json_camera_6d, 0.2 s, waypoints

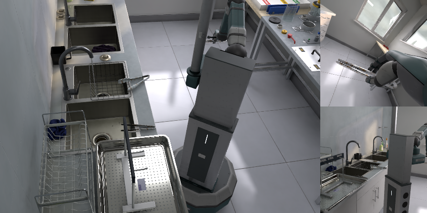R 413 -506 2335, -13 40 91, 22 -88 42, 17, tips 15 29 125, 25 59 126, 6 63 125. Base. Camera 1376, 7 -70 -71
{"arm": {"position": [0.413, -0.506, 2.335], "rotation": [-0.966, -0.257, -0.026, 0.223, -0.879, 0.422], "gripper": 0.017, "thumb": [0.015, 0.029, 0.125], "index": [0.025, 0.059, 0.126], "middle": [0.006, 0.063, 0.125]}, "base": [0.000, 0.000, 0.000]}

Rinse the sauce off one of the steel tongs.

{"arm": {"position": [0.412, -0.505, 2.333], "rotation": [-0.966, -0.256, -0.026, 0.222, -0.880, 0.419], "gripper": 0.002, "thumb": [0.016, 0.032, 0.125], "index": [0.024, 0.056, 0.125], "middle": [0.006, 0.062, 0.125]}, "base": [0.022, 0.000, -0.047]}
